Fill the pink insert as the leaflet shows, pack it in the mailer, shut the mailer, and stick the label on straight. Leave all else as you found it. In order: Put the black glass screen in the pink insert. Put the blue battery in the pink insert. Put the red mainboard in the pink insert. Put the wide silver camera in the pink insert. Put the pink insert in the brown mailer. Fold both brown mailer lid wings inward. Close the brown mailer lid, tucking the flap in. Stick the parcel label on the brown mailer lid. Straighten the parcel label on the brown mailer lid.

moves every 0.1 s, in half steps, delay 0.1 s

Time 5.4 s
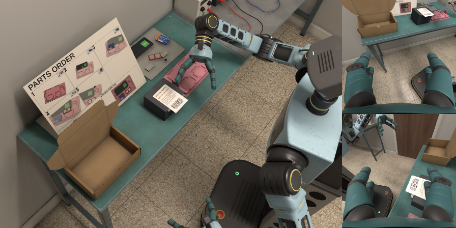C559 R536767444484542411403508522112t519434631i519566631m481566631r481434631e612781498 L530775326459556572586498550111t519566631i519434631m481434631r481566631e616785298

R502500501 L502498501
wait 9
B504499498
B515495492
B529490485
B542485479
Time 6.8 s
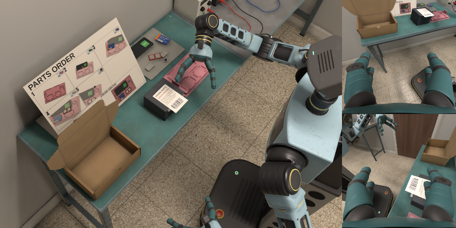C559 R535766447482542411403508523112t519434631i519566631m481566631r481434631e610781503 L527774329460556573587498549111t519566631i519434631m481434631r481566631e610785302

R494504511 B551481474
B556479471
B555480471
B550482474
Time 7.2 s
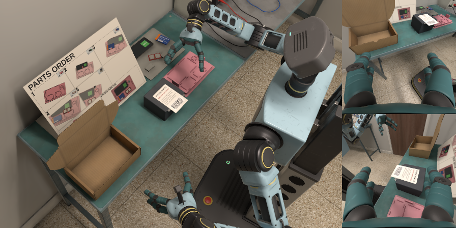C559 R524767472476542412405508530112t519434631i519566631m481566631r481434631e603781521 L507775355466556575590498542111t519566631i519434631m481434631r481566631e587785321

B541485479
B528490486
B513495493
hold
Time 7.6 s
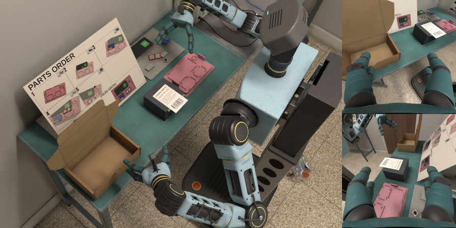C559 R517767490471541414407508535112t519434631i519566631m481566631r481434631e600781532 L494775373470556577593498538111t519566631i519434631m481434631r481566631e575785333

hold
hold
R497502503
L499500504
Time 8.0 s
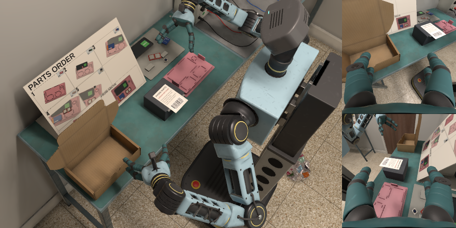C559 R518767489471542414407508535112t519434631i519566631m481566631r481434631e600781531 L495774372470556577593498537111t519566631i519434631m481434631r481566631e575785333

hold
hold
hold
hold
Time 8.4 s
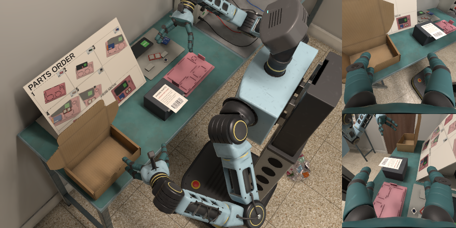C559 R518767489471542414407508535112t519434631i519566631m481566631r481434631e600781531 L495775373470556577593498537111t519566631i519434631m481434631r481566631e575785333

hold
R481516512512506496500t500511500i500490500m500490500r500510500
R459534526525510489500t500512500i500488500m500488500r500512500
R433554541537518483500t500511500i500489500m500489500r500511500
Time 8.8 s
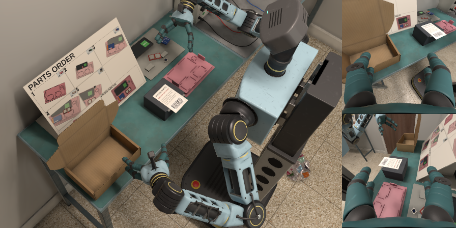C559 R516768490471544415407508536106t519440632i519562632m481562632r481438632e599780532 L494775373470556577593498538111t519566631i519434631m481434631r481566631e575785333

R415568551548522478500t500510499i500490499m500490499r500510499
R405576556555524476500t500501500i500499500m500499500r500501500
R401580561559526476500t500509501i500486501m500486501r500514501
R399580560559526476500t500504500i500496500m500496500r500504500
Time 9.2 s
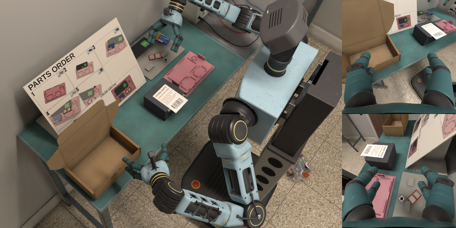C559 R503779498469566432412509548086t519449631i519552631m481552631r481448631e588772531 L494775373470556577593498538111t519566631i519434631m481434631r481566631e575785333

R401578559558526478500
R415566551551524481500t500503500i500495500m500495500r500505500
R433552541543520485500t500517499i500474497m500474497r500526497
R459532526530514491500t500506500i500492500m500492500r500508500
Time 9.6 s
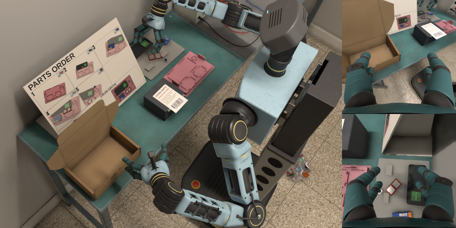C559 R488792507472586457420504560073t519455632i519545632m481545632r481455632e576763526 L494775373470556577593498538111t519566631i519434631m481434631r481566631e575785333

R480516514t500496499i500505499m500505499r500495499
Ri500514500m500514500
Rr500489500
Rt500497500
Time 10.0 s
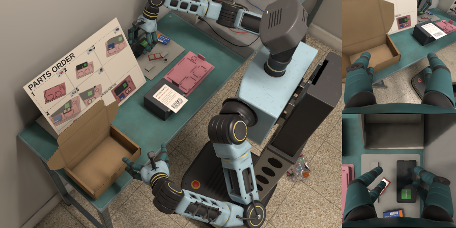C559 R484795510473591467423500564071t519456631i519543631m481543631r481457631e573761524 L494775373470556577593498538111t519566631i519434631m481434631r481566631e575785333

hold
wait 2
R504498501
R506498502
hold
